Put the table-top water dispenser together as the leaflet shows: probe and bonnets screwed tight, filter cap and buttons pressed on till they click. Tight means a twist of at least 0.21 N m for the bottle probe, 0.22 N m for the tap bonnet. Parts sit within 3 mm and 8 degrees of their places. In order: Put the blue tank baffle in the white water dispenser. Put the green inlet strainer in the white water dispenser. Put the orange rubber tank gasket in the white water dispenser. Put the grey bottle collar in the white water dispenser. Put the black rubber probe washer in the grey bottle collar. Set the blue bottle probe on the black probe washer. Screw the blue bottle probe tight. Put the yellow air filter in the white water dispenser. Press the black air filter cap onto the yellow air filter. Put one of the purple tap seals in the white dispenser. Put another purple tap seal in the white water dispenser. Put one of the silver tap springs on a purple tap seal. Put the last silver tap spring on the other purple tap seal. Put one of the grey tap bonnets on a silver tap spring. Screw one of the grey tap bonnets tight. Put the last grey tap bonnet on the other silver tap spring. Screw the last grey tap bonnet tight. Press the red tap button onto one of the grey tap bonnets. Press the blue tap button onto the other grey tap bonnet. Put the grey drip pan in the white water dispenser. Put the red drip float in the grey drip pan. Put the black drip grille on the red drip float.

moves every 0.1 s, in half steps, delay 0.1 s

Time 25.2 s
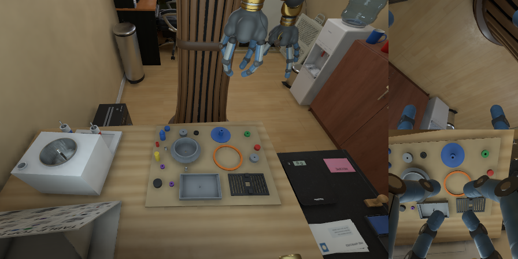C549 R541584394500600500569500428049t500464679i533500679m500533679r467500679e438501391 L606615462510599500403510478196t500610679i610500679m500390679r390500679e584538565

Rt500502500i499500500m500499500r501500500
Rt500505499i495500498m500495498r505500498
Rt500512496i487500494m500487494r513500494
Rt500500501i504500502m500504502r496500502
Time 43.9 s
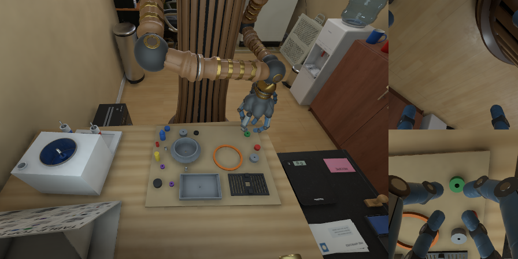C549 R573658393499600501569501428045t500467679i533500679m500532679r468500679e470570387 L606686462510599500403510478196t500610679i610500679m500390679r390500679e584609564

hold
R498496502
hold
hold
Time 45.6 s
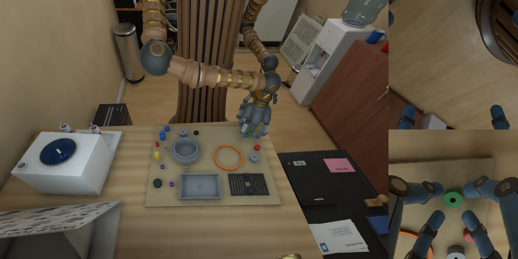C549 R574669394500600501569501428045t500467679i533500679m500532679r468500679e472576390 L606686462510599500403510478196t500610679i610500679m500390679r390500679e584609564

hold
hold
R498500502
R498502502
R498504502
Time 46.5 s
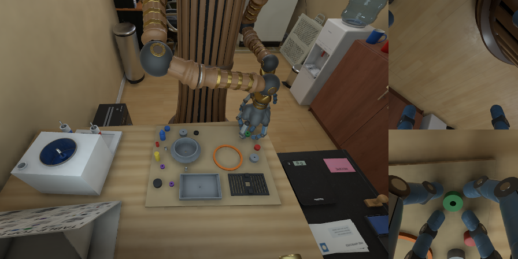C549 R574671394500600500569501428045t500467679i533500679m500532679r468500679e473577390 L606686462510599500403510478196t500610679i610500679m500390679r390500679e584609564

R500506502
R498508502
R498498502m500501501
hold
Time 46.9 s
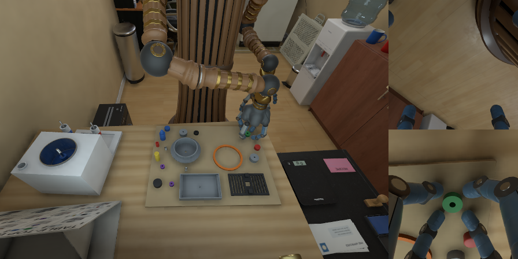C549 R574672394500600500569500428045t500468678i532500678m500532678r468500678e473577391 L606686462510599500403510478196t500610679i610500679m500390679r390500679e584609564

hold
hold
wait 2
Rt500504500i495500500m500495500r504500500
hold
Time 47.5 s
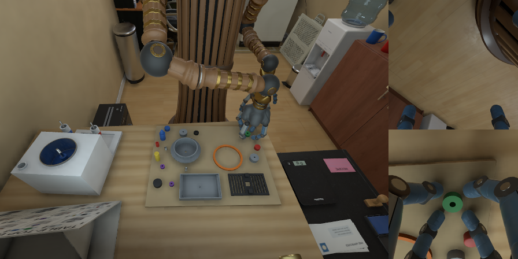C549 R574672394500600500569500428045t500467679i533500679m500532679r468500678e473577391 L606686462510599500403510478196t500610679i610500679m500390679r390500679e584609564

Rt500504500i495500500m500495500r504500500
Rt500504500i495500500m500495500r504500500
Rt500504500i495500500m500495500r504500500
Rt500504500i495500500m500495500r504500500
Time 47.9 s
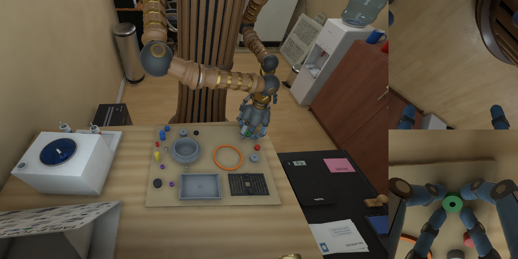C549 R574672394500600500569500428036t500472679i527500679m500527679r472500679e473577391 L606686462510599500403510478196t500610679i610500679m500390679r390500679e584609564

Rt500504500i495500500m500495500r505500500
Rt500504500i495500500m500495500r504500500
Rt500499500i499500500m500499500r505500500
Rt500504498i493500497m500493497r506500497
Rt500508495i487500492m500487492r512500493
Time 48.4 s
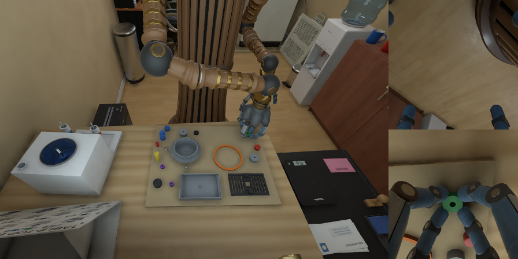C549 R574671394500600500569500428027t500476679i523500680m500523680r476500680e473577391 L606686462510599500403510478196t500610679i610500679m500390679r390500679e584609564

Rt500513493i481500489m500482489r517500490
Rt500512494m500483490
Ri483500491
hold
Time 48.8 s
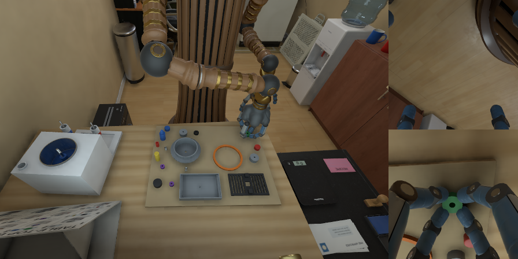C549 R574672394500600500569500428024t500477678i521500678m500521678r477500678e473577391 L606686462510599500403510478196t500610679i610500679m500390679r390500679e584609564

Ri484499491m501484492
hold
R494490500
R486474497
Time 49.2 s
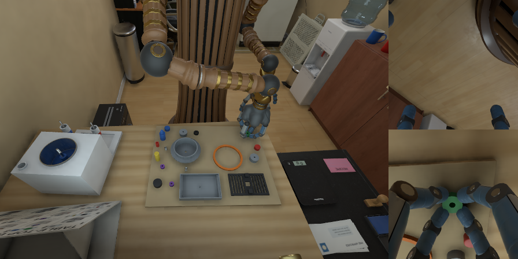C549 R574672394500600500569500428024t500477678i521500678m500521678r477500678e473577391 L606686462510599500403510478196t500610679i610500679m500390679r390500679e584609564

R466462491
R439458482e436478487
R417458477e418472487
R405458472e406474492
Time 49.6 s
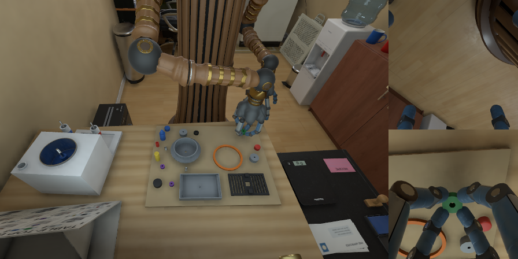C549 R564663391500600500569500428024t500477678i521500678m500521678r477500678e464574389 L606686462510599500403510478196t500610679i610500679m500390679r390500679e584609564

R403462472e404476498
R401464470e406470502
R399466470e406470508
R399466470e405470514
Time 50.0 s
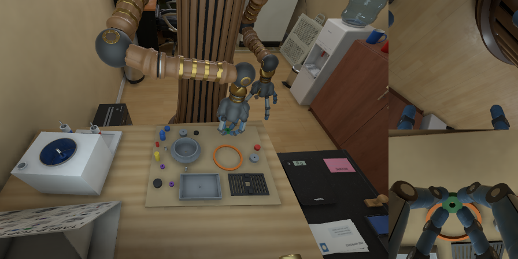C549 R542655384501600500569499428024t500477678i521500678m500521678r477500678e443568388 L606686462510599500403510478196t500610679i610500679m500390679r390500679e584609565

R401468470e409472518
R401470470e413468521
R399472470e415466525
R399470470e415466531
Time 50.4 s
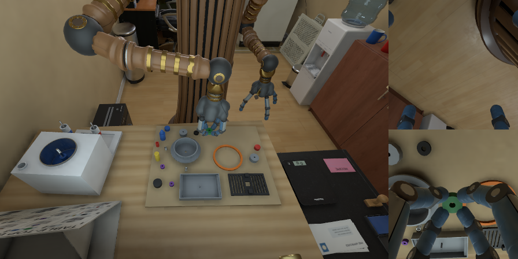C549 R520648377500600500569499428024t500477678i521500678m500521678r477500678e421562392 L606686462510599500403510478196t500610679i610500679m500390679r390500679e584609565

R399472470e419468535
R399472470e422466537
R401472470e426466539
R401474470e432466541
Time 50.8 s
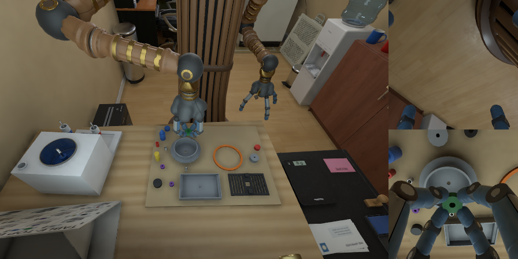C549 R497642370500600500569500428024t500477678i521500678m500521678r477500678e402554400 L606686462510599500403510478196t500610679i610500679m500390679r390500679e584609565

R401474470e436468543
R401474470i484498492e438466546
R401474470e444470546
R401474470e448470546
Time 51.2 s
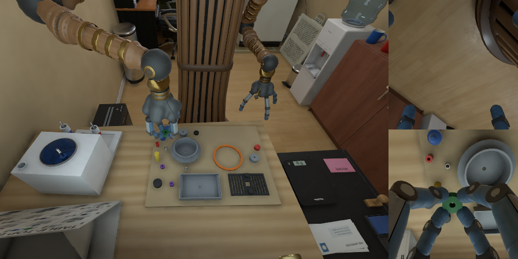C549 R475637363500600500569500428024t500477678i521500678m500521678r477500678e387547411 L606686462510599500403510478196t500610679i610500679m500390679r390500679e584609564

R401476470e454472544
R401476470e458476544
R401476470e464476541
R401478470e468474537
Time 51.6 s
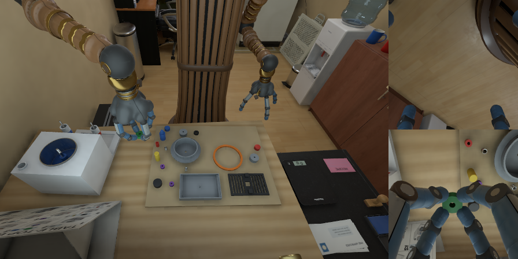C549 R452632356500600500569500428024t500477678i521499678m500521678r477500678e376541421 L606686462511599500403510478196t500610679i610500679m500390679r390500679e584609564

R401478468e473480535
R401478470e477480531
R401480470e479480529
R401480470e483486525
